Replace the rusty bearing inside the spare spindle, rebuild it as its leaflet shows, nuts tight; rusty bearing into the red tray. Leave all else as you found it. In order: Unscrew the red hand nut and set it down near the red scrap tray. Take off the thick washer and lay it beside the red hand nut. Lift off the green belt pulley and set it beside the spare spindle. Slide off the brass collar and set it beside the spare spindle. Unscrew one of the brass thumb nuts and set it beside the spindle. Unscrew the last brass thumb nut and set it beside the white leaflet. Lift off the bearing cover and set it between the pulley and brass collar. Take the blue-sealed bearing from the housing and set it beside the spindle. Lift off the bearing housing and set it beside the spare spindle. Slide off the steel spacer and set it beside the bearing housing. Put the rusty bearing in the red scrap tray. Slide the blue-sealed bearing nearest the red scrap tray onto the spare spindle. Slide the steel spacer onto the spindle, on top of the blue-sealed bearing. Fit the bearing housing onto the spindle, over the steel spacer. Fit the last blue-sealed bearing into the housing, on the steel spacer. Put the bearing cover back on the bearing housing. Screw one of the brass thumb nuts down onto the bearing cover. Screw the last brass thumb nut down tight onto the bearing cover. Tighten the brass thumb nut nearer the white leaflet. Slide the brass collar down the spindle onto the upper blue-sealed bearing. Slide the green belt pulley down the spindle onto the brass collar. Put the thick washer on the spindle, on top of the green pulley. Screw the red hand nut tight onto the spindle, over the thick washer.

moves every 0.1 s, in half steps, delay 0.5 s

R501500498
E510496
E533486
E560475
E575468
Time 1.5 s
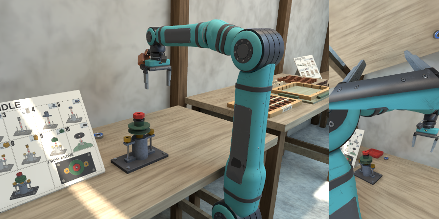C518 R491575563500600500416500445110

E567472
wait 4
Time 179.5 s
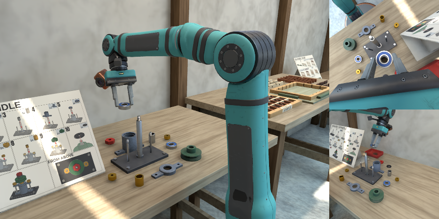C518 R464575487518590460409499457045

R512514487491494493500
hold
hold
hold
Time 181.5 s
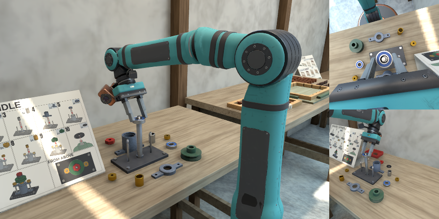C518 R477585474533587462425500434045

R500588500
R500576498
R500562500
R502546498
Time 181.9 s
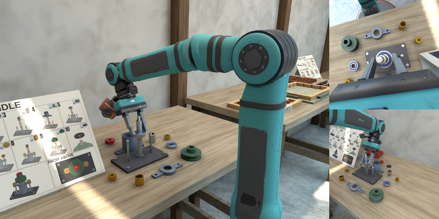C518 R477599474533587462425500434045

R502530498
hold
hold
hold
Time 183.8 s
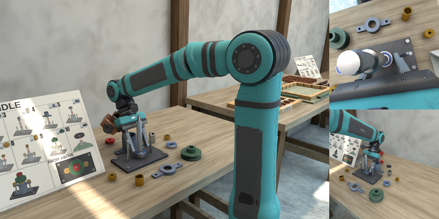C518 R477611474533587462425500434055

R516438556506522503491
R523484595502538500500
R530522625500556500500
R534558640498570498500
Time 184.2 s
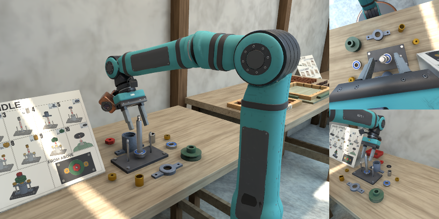C518 R477588474532587463425500434055

R537580637498578498500
R533598621500574498500
R527604600502568500500
R521606578504556501500
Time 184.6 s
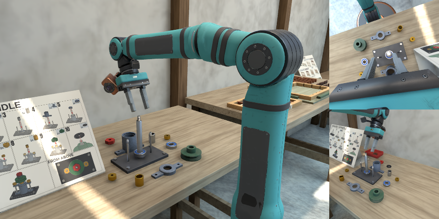C518 R478576481527589463419500441046

R516600556504544500500
R512588535504532500500
R507572519503522501500
R503548508
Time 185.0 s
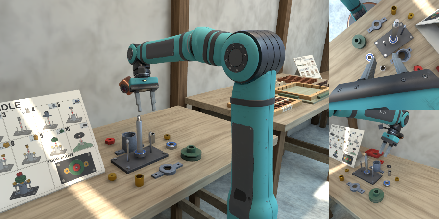C518 R483586501512588454403500474046

R501526502
hold
hold
hold
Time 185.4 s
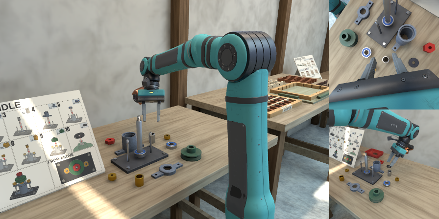C518 R486601512500589454400500501046

hold
R502500499
hold
hold
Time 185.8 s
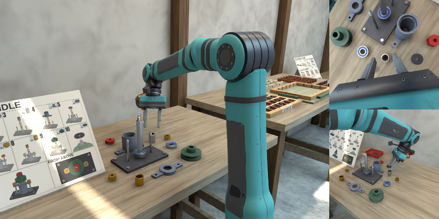C518 R486607513497589454400500506046

R502514499
R500530500
R500544500
R499548498
R500544497
R500538497
R502526499
R502514499502500499460
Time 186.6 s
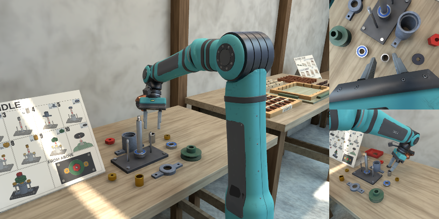C518 R486609513497589455400500506046

R502506499502500499460
R502502499502500499465
R502502499500500500500
hold
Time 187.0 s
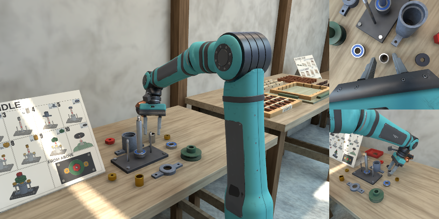C518 R486616513497589454400500506046

hold
R500480497500502500500
R499452496500504500500
R498410487500514500500
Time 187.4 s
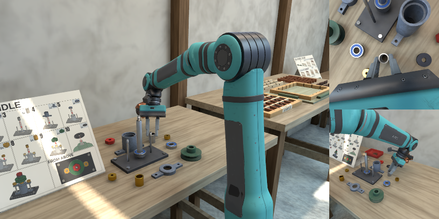C518 R486617513497589455400500506027

R494378475500526500500
R492358456500542500500
R486352436500554500500
R483356418500562500500
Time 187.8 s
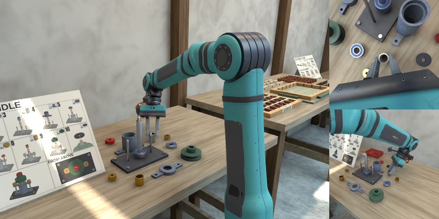C518 R486616513497589455400500506026

R478366404500566500500
R476380399499566502500
R477396395499562502500
R477416398499552502500
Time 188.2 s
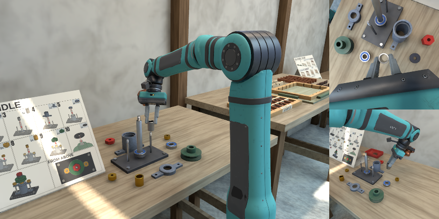C518 R485599509491589456402500520026

R477434400499544502500
R480458410500534500500
R482478420499526502500
R486502439500518500500
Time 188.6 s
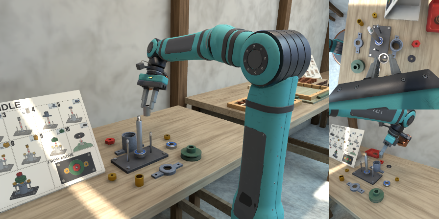C518 R482579496477589462414500552026

R491516457500512500500
R496520477
hold
hold
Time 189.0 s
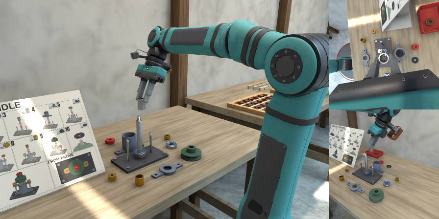C518 R478569481469589468429500570026

hold
hold
hold
hold
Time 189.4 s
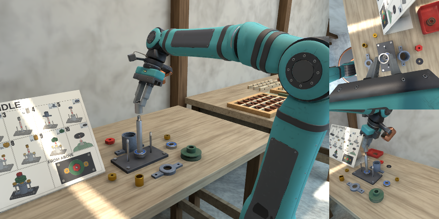C518 R476571475467589470433500575026

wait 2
R500512498
R500526498500500502500
R500538498
R502546498
R502554498
R502566498
R500580498
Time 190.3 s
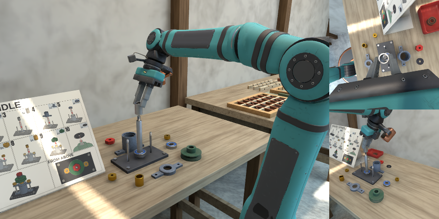C518 R476571475467589470434500575026

R500594500
R500604500
R502606500
R502598498
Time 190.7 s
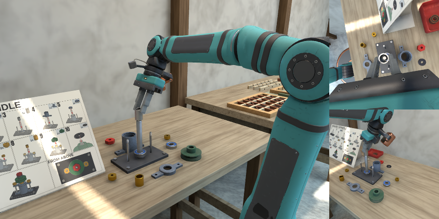C518 R476578475466589470434500575026

R502586498
R502568498
R502552498
R502534498
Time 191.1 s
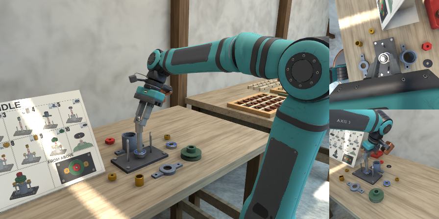C518 R476591475466589470433500575026

hold
hold
hold
R500504498500500500520
